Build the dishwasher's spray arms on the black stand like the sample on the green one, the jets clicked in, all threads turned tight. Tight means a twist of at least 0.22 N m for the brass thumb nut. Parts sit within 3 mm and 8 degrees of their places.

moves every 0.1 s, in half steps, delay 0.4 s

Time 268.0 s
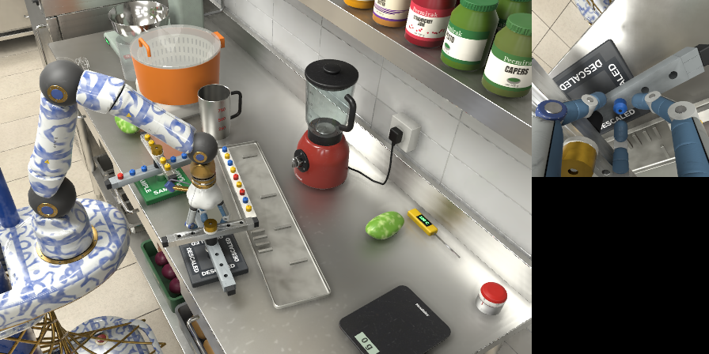C541 R466752494500600500568501574036t500472646i521512646m477514646e396650498

R549536588500476500500
R551554594500474500500i508505504
R553560595501472499500t500498501
R551562594501472499500
R546560585501474499500
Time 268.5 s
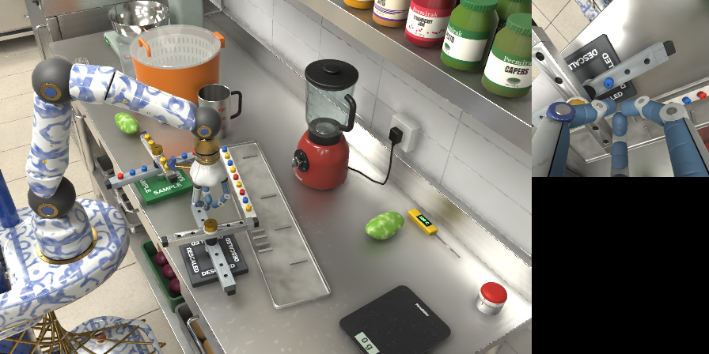C541 R470739501500600500562500579015t500482644i513507643m487507643e394650499

R540558574501478499500
R535552563501482499500
R528544550501486499500
R521532535501490499500
R513520523501494499500
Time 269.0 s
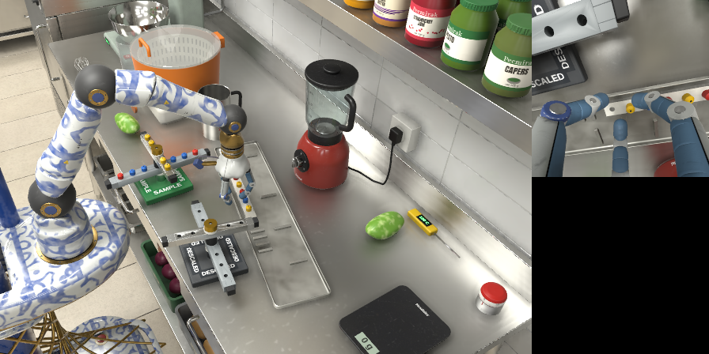C541 R484754524499600499541501591032t500476647i521512647m480512646e413658507

R505510512
R501504504
hold
hold
R499510499t500505500i496498500m502498501
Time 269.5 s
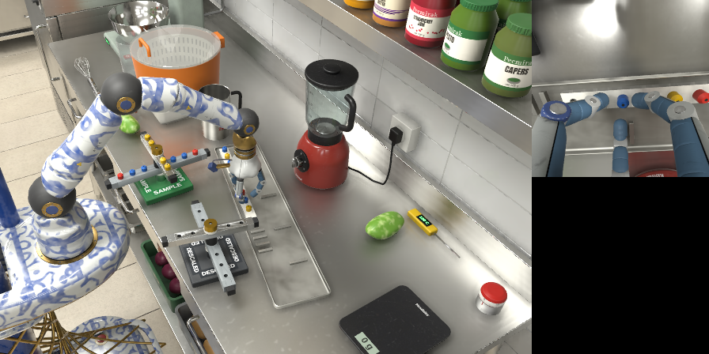C541 R491764536499600500531500595032t500476647i521512647m480512646e423665512

R499520499500498500500t500506500i495497500m503498501
R501522499m504498500
R500514500t500506500i495497500m505497500
R500506500t500505500i495497500m505497500
Rt500505500i495497500m505497500
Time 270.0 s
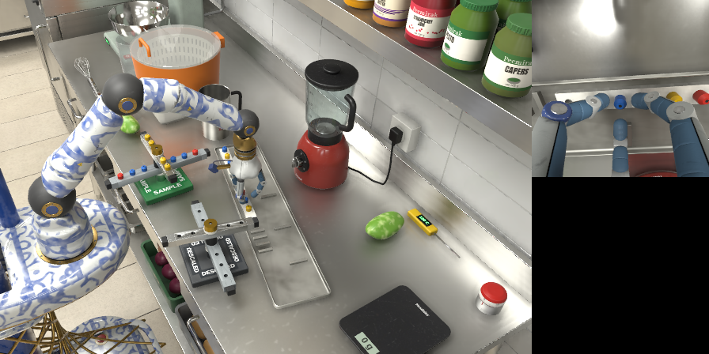C541 R491766537500600500530500595029t500478647i519511647m480511647e423666513

Rt500506500i495497500m505497500
Rt500501500i499500500m505497500
Rt500505498i494497497m506497497
R500500500t500508495i489494493m511494493
R500492500t500512493i485491490m515492490
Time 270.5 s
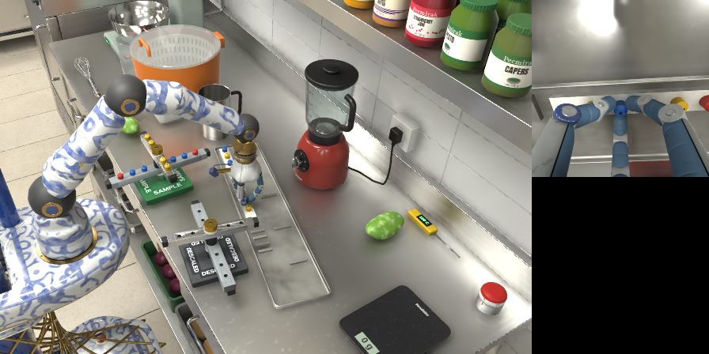C541 R491768537500600500530500596014t500485647i513508647m486508647e425667513

R500480500t500508496i490494494m510494494
R499462499
R498448491500498500500
R491440463500490500500
R484438431500482500500
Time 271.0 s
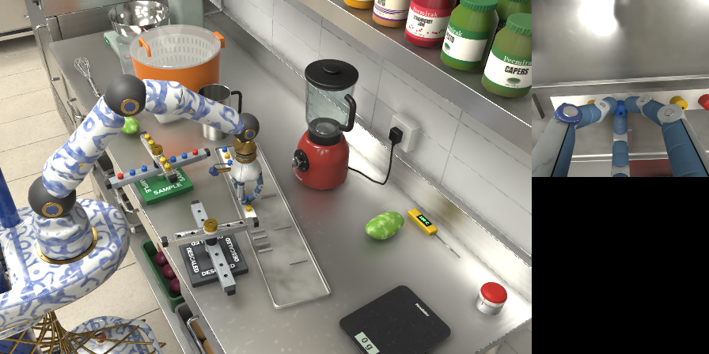C541 R491767537500600500530500595011t500487646i512507646m488507647e424667513

R477436405500476500500
R473434392500472500500t500509496i489493494m511494494
R472434388499468501500t500510495i487493493m512493493
R472434385499468501500t500511494i486492492m513492492
R472436385499468501500
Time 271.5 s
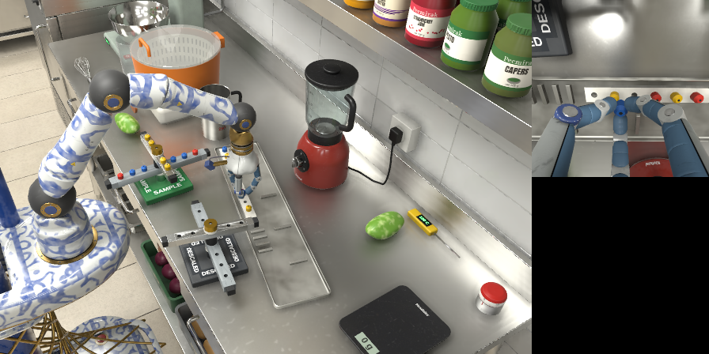C541 R488753527500600500521500598012t500487647i512507646m487507647e418661508

R471438386499468501500
R471448384499468501500
R472468385499470501500
R476512401500474503500
R480554424499480501500
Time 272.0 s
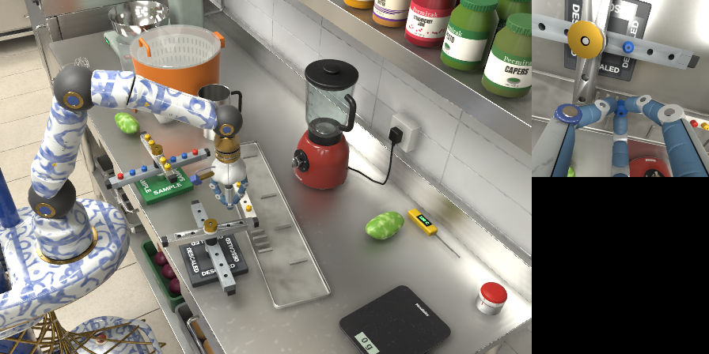C541 R480736498501600500493500600011t500487646i512507646m488507646e403653497

R490576456499488501500
R497574484
R500560500
R499542501
R499520501
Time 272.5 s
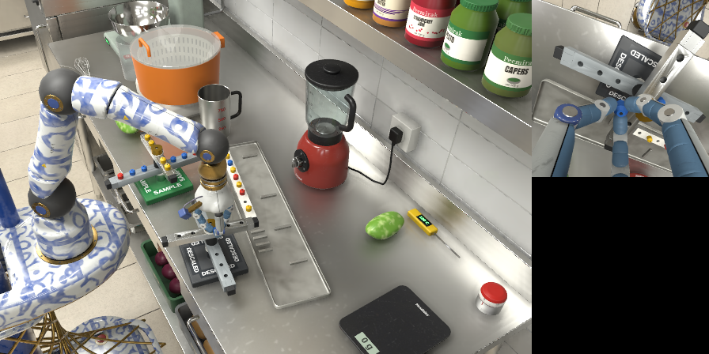C541 R473738473500600500471500596011t500487646i512507646m488507646e398651491

R500506500t500507497i490494495m509495495
hold
hold
R500502500501500499500t500513493i483489490m517491490
R501506499506500497500t500521488i474484481m525486482
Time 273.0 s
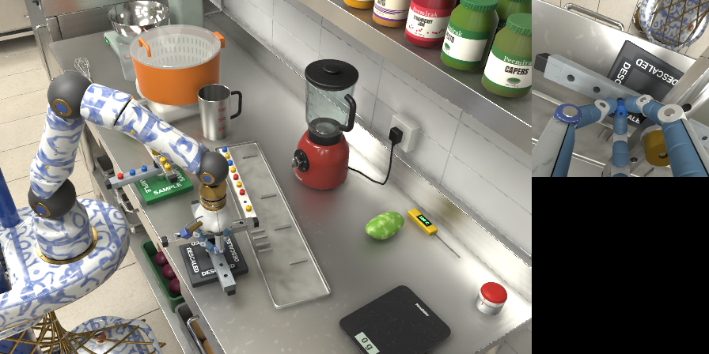C541 R473750473500600500470500595011t500487646i512507646m488507646e403653490

R503508497509500498500t500523486i472483478m528484479
R501510499504500499500t500523486
R501512501i471483477m528484478
R500512503t500524486m529484478
R500512500
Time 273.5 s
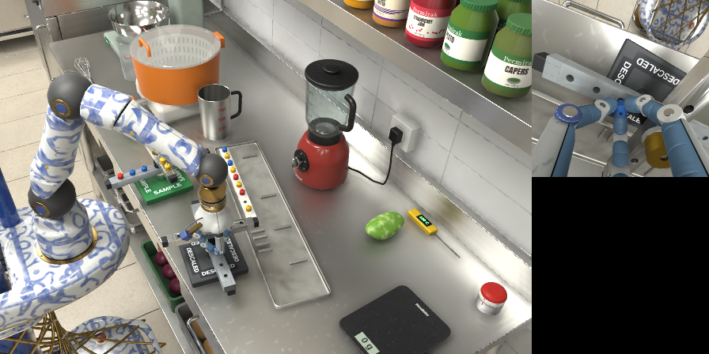C541 R474751473501600503470498595010t500487646i512506646m488507646e403653489

R500510500
R500510500
R500512500t500524484i469482474m530482475
R500516500t500527481i466480470m533480471
R500520500t500529479i464478466m536479467
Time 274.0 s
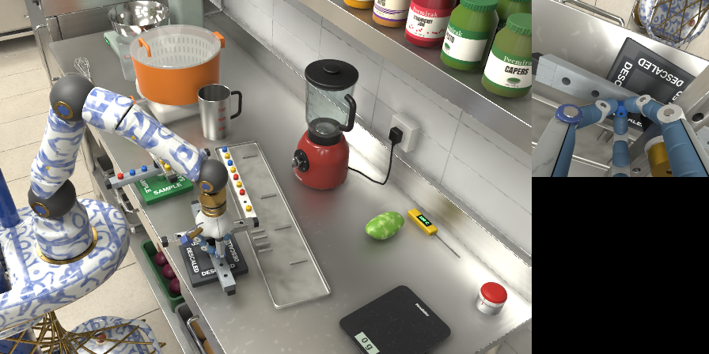C541 R474754473501600503470497595010t500488646i512507646m488507646e404653489

R500524500t500529479i464479466m536478466
R500528500
R503500500
R501500501
hold
hold
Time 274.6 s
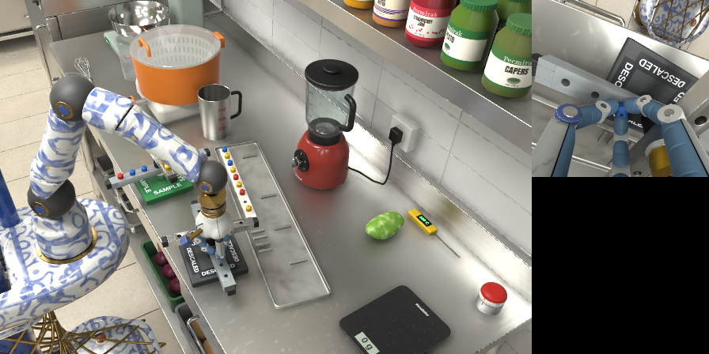C541 R474754472502600503470498595009t500489645i511507645m488508646e404653488

hold
R500502500
Rt500522487i472484479m527484479
Rt500507497i491495496m509495496
Rt500499500i500500501m500500501
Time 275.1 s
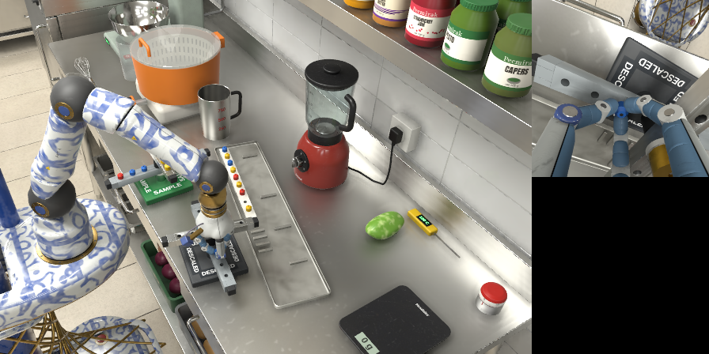C541 R474754473501600503470497595009t500489645i511507645m488507646e404654488

Rt500499500i501500500m499500500
Rt500498499i501501499m499501499
Rt500498499i502501499m499501499
Rt500497499m498501499
Ri502501500m498501500
R499498499i502501500m498501500
R499486499i502502501
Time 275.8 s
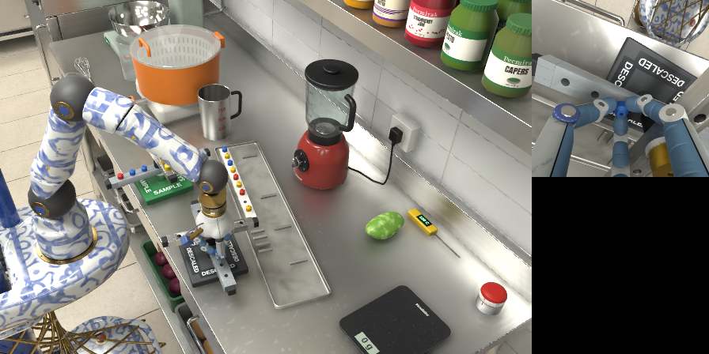C541 R474754473501600503470497595014t500486646i513508646m486508646e404653488

R500478500t500499501i502501501
R499482501t500498502m499500501
hold
Rt500498501
hold
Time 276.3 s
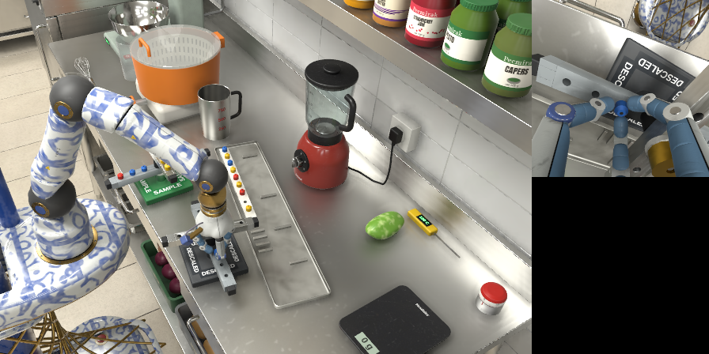C541 R474752472501600503470497595019t500483645i516509645m484510646e404653489

Rt500503500i498499501m503498500
R501500501t500505500i497498501m504497500
Ri496498500m504497500
Rt500505500i495497500m505497500
R500502500t500505500i495497500m505497500
R500506500t500505500i496497500m505497500
R500510500t500505500i495497500m505497500
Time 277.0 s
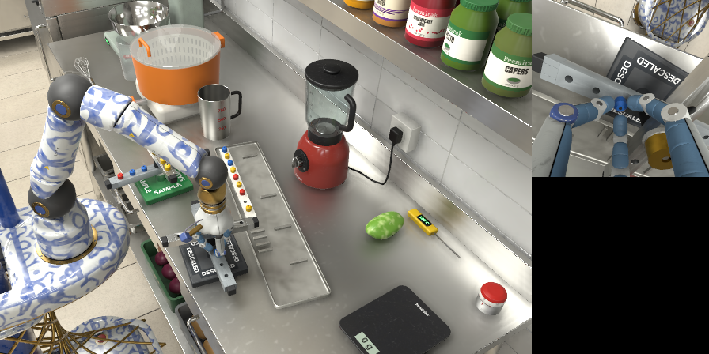C541 R474751473501600503470497595017t500484647i515509647m486508647e403653489

R500512500t500505497i492495495m508496495
R500518500
R500522500
R500524500i493496496m507496496
R500528500
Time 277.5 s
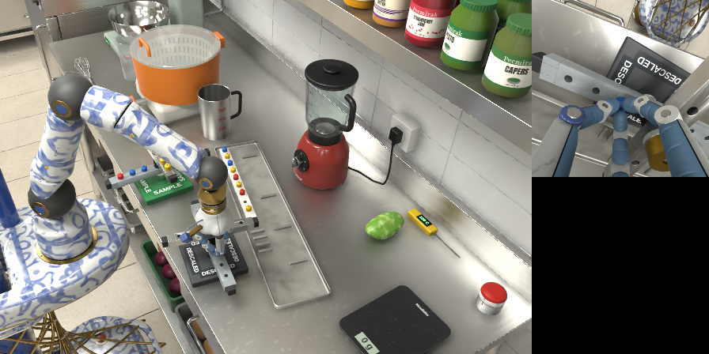C541 R474751473501600503470497595006t500490647i510506648m490506648e403653489

R500530500
R503500500
R501500501
hold
Ri491495496m505497498
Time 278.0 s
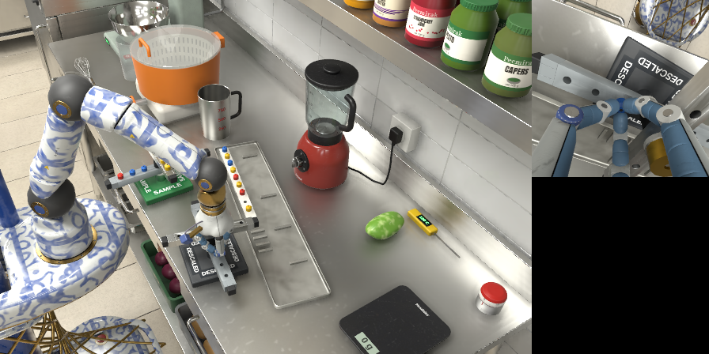C541 R474752473502600503470498595006t500490645i510506645m490506645e404653489

hold
hold
R500480500t500503499i494497497m504498498
R500450500t500501499i498499499m502499499
R500418506t500498501i503502501m497501501
R499406520500504500500t500491501i509505501m492505501
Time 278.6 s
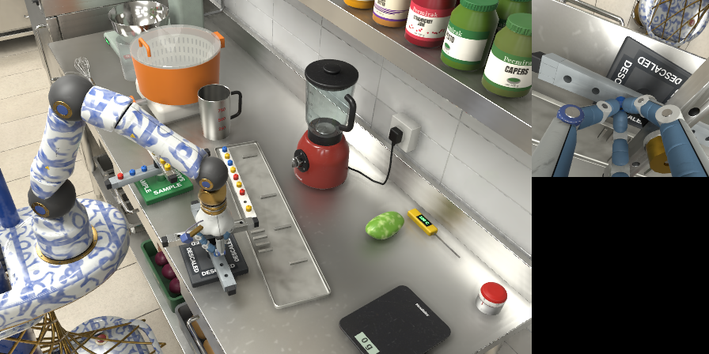C541 R474752473501600503470497595005t500490645i510506646m491505646e403653489

R502428565500510500500t500486501i513507501m487507501
R502464611500518503500
R504500636500522503500t500492501i507504501
R505524638499522501500m497502501
R504538636500522500500
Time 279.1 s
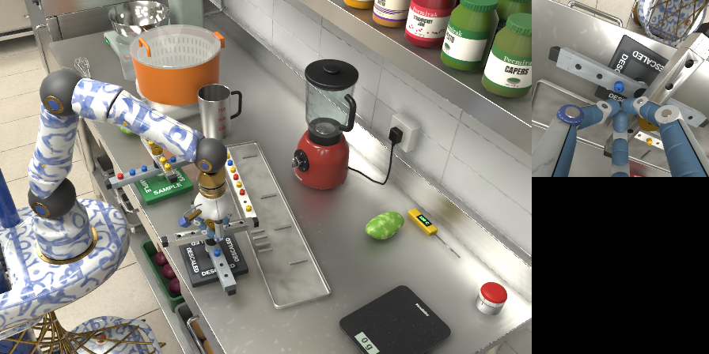C541 R474737475502600503471497596006t500489645i510506646m490505646e398651491

R502544635500522500500m499501500
R501546633501522501500
R502544635501522501500
R502544635500522500500
R503544632500522500500
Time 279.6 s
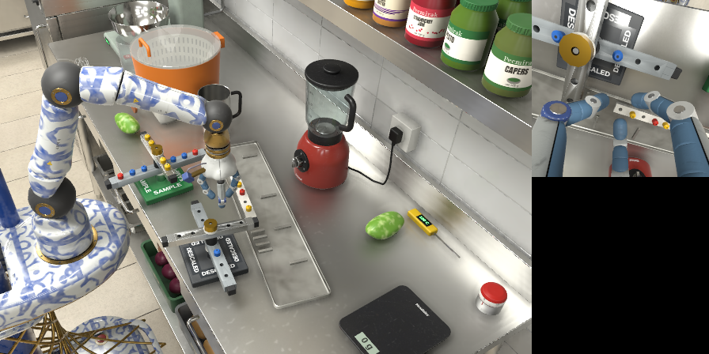C541 R475737507501600502488498599031t500476647i521511647m480511647e398651498

R503546632500522500500
R504546631501522499500
R503544623501520499500
R501542609501518499500
R503542591500516500500
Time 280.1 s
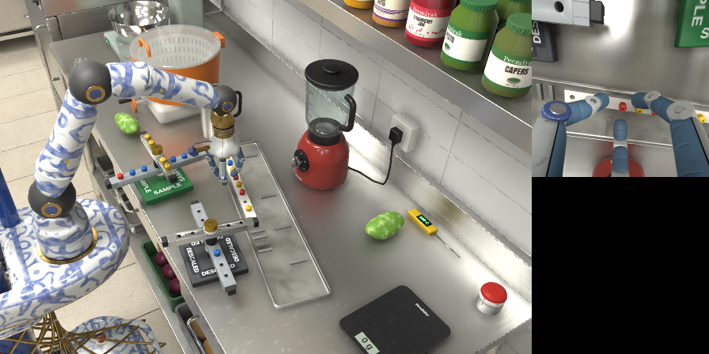C541 R477749541500600501508499600031t500476647i521512647m479512646e409656509

R504538574500512500500
R503530554501510499500
R501520537
R500508518501504499500
hold
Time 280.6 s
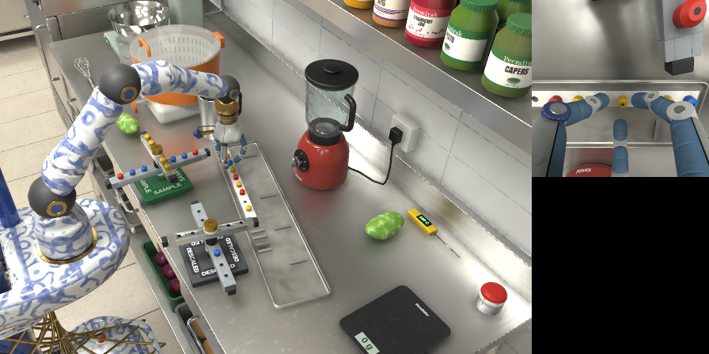C541 R478760571500600500525500597032t500476647i521512647m479512646e419667525

hold
hold
R500500500
R500502500t500503500i497499500m502499500
R499510499t500505500i495498500m504498500
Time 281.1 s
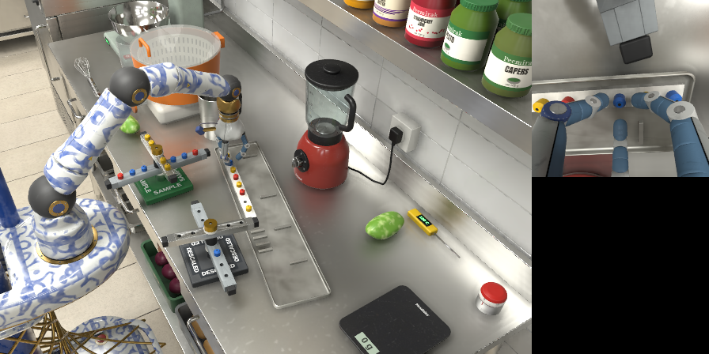C541 R479765580500600500531500595032t500476647i521512647m479512646e422672531

R497518497t500505500
R500520497t500505500i495497500m504498500
R501514499t500505500i495497500m504498500
Rt500505500i495497500m504498500
Rt500505500i495497500m504498500
Rt500501500i500499500m504498500
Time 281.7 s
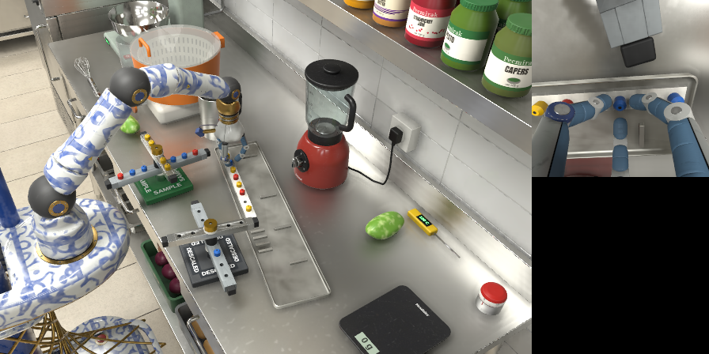C541 R478767580500600500530500595024t500480647i517510647m482511646e422672531

R500502500m504497500
Rt500504498i496497498m502499499
Rt500508496i490494495m506496496
R500494500t500512494i485491492m511494493
R500482500t500513494i485491491m513492492
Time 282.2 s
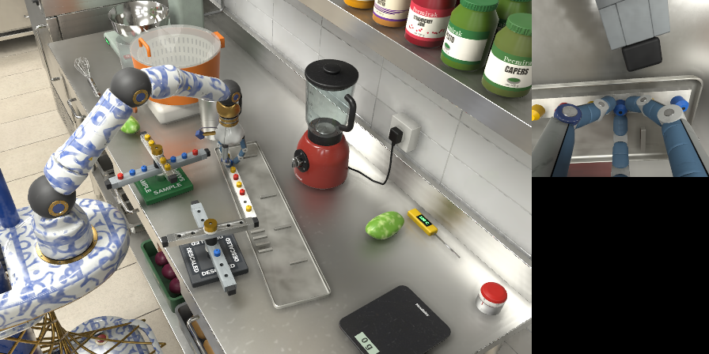C541 R479768580500600500530500595014t500485647i513508648m486508647e423673532

R500460497t500509496i490493494m509495495
R499446490
R493446456
R485456417
R480464384i489492494
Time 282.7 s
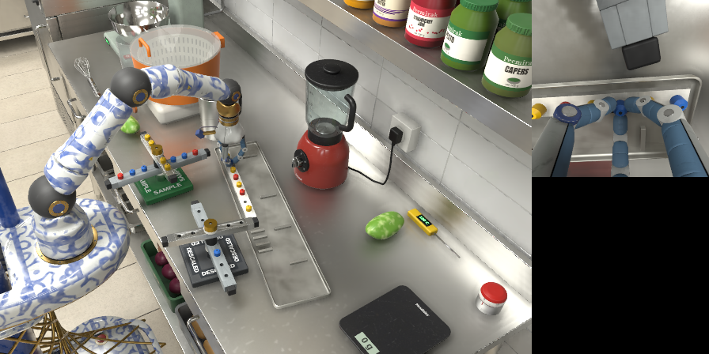C541 R479767580500600500530500595011t500486646i512507647m488507646e422672531

R478470370t500510496i488491493m511494494
R475474364t500511495i486491492m512493493
R475474361499498501500t500512495i486490492m513493493
R475474361
R476476363
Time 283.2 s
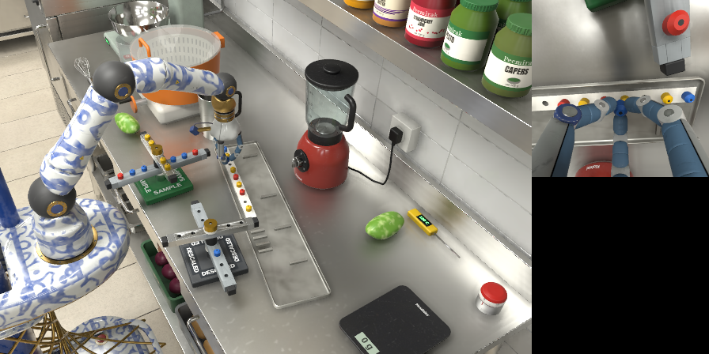C541 R476755565501600501530499595012t500486646i512508647m488507646e415662521

R477480373
R480486384
R483500400
R485512414
R489514437
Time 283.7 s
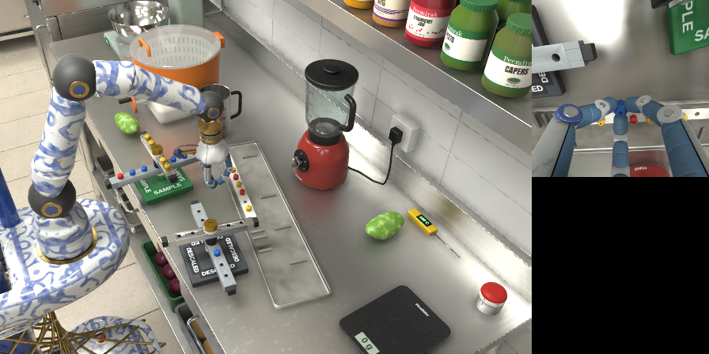C541 R468749530501600501530499596011t500487647i512508647m488507646e399651505

R492512459t500508496i490492494m508495496
R495506480
R499502493
hold
hold
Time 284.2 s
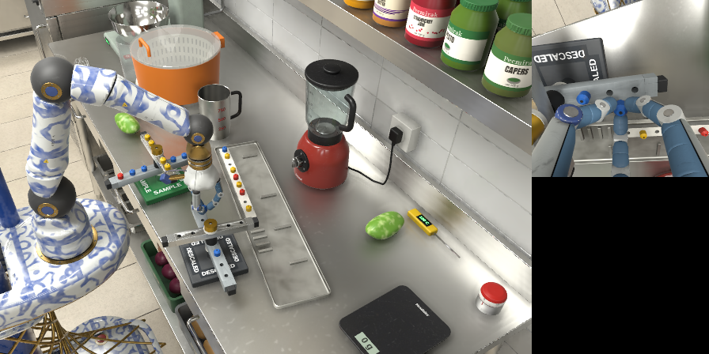C541 R463749506500600501530499595011t500487647i512508647m488507646e392649499

Rt500511494i487491492m512494493
R499504499t500518490i478486485m520489487
R499508499t500524486i472482478m527485480
R499510499i471481477m527484480
R500510500t500523486
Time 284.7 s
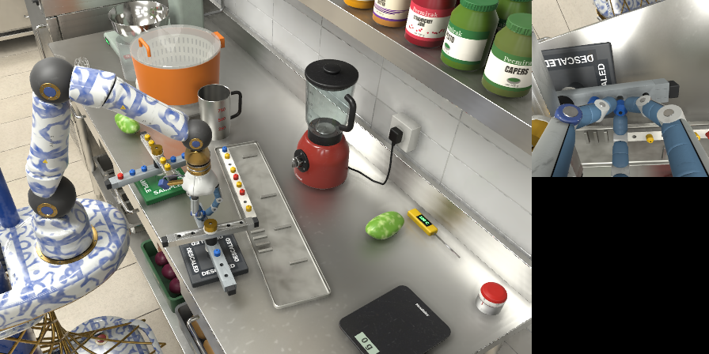C541 R463750503500600500530500595012t500486647i512507647m488507646e392649499

R500512500
R500512500m526485480
R500510500
R500510500
R500510500
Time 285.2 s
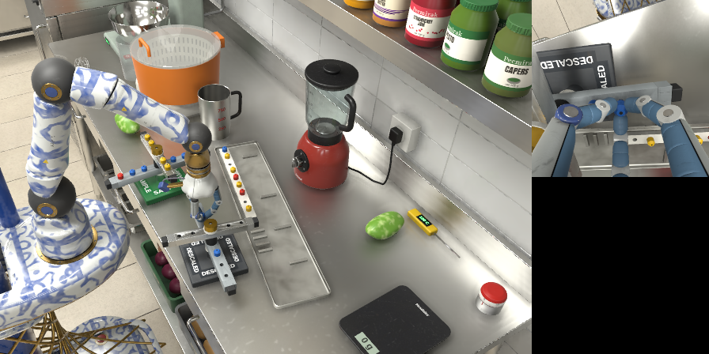C541 R463752503500600500530500595010t500487646i511507647m489507646e393649499

R500514500t500526483i468480472m529483476
R500516500t500528480i465478468m532482472
R500522500t500531478i463478465m535480468
R500526500
R503500500
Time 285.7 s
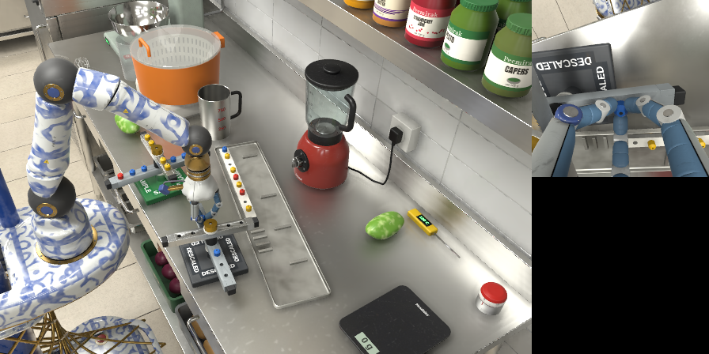C541 R463754503500600500530500595010t500488646i511507646m489507645e394649499

R501500501
hold
hold
hold
R500502500
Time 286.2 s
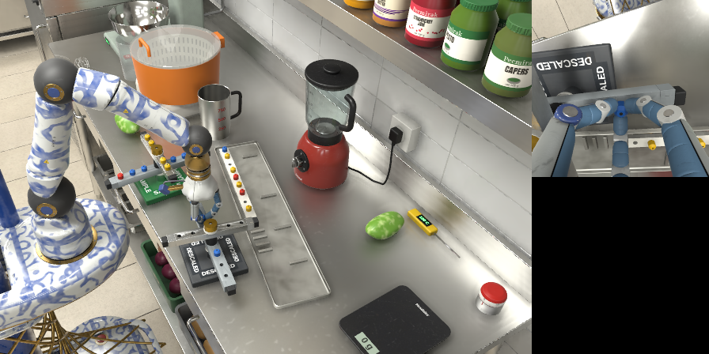C541 R463754503500600500530500595009t500488646i511508646m489507645e394649499

R500500500
hold
hold
hold
R500500500
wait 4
Rt500518490i477486484m522487485
Rt500502499i497498499m503499499
Rt500499500i501500500m499500500
Rt500499500i501501500m499501500
Rt500499499i501501499m499501499
Rt500498499i501501499m499501499
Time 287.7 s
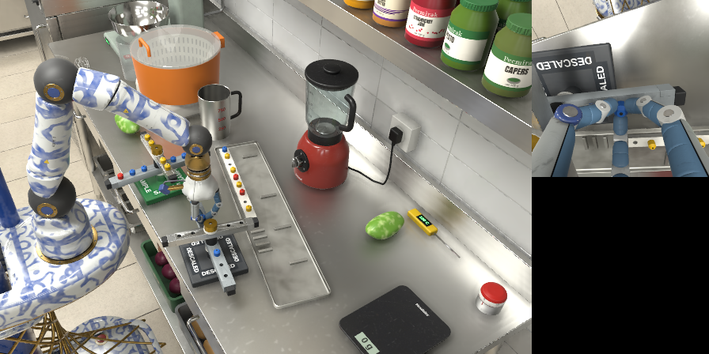C541 R463754503500600500530500595010t500488646i511508646m488507645e394649499

Rt500497499i503501499m498501499
Ri503501500m498501500
Rt500498500
Rt500498501m499500501
R500494500m499500501
R500484500t500498501i501500500m499501501
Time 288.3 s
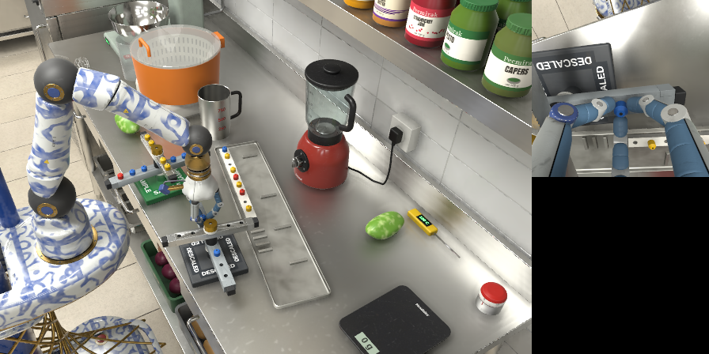C541 R463754503500600500530500595017t500484645i514510646m486509645e394649499

R500480500
hold
hold
hold
Rt500505500i497498500m503498500
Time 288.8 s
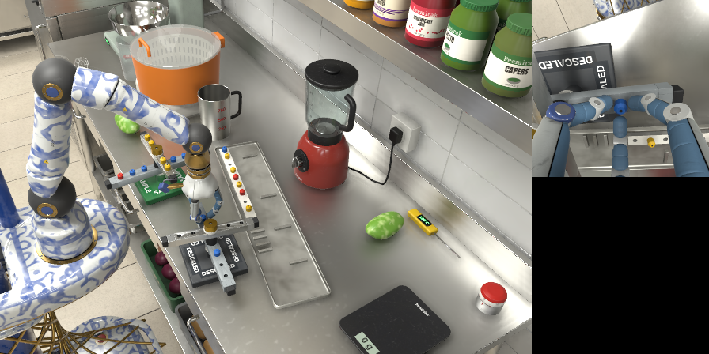C541 R463752503500600500530500595022t500481646i516510646m483510646e393649499

hold
hold
Rt500505500i497498500m503498500
Rt500504500i497498500m503498500
Rt500504500m503498500
Rt500505500i497498500m504498500
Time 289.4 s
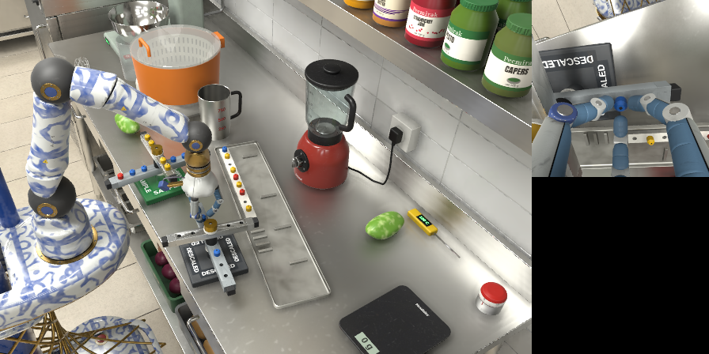C541 R463751503500600500530500595018t500484646i515509646m485509646e392649499

Ri497498500m504498500
Rt500501500i497498500m504498500
Rt500499500i496498500m499500500
Rt500502499i500499500m501499499
Rt500508496i494496496m507496495
